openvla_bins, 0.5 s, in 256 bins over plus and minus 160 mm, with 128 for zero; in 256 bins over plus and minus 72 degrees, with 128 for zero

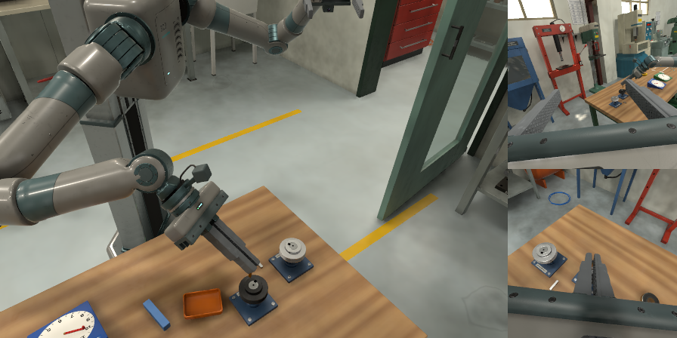R -7 183 702, 69 70 17, -43 59 -69, 4. L 227 -435 1010, -3 69 -72, -100 -1 3, 128. Camera 716, 1 -77 -64

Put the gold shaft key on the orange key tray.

90 151 133 154 110 167 0 128 128 128 128 128 128 255
